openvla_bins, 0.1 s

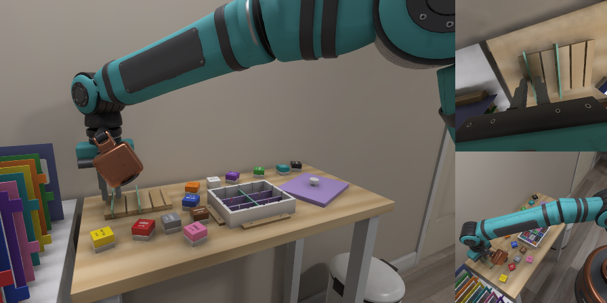R -266 96 591, -1 96 27, 92 -9 37, 17. Camera 294, 1 -96 -27

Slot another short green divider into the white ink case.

128 128 128 128 128 128 39
